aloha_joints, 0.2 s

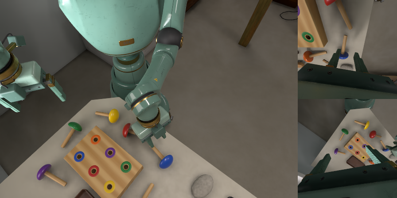R joints 77 58 -64 118 136 -132 106, 404 -272 1101, 0 0 -100, 0 100 0, 110. L joints 38 -15 -28 70 33 -121 94, 521 17 897, 22 11 -97, -38 93 1, 42. Torso joints 401. Camera 714 -29 1514, -50 8 -86, 25 97 -5
[0.658, -0.268, -0.485, 1.219, 0.577, -2.117, 1.633, 0.38, 1.349, 1.010, -1.112, 2.063, 2.369, -2.305, 1.855, 1.00, 0.401]

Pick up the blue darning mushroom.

[0.666, -0.270, -0.512, 1.184, 0.537, -2.050, 1.661, 0.38, 1.348, 1.010, -1.111, 2.063, 2.369, -2.304, 1.853, 1.00, 0.401]
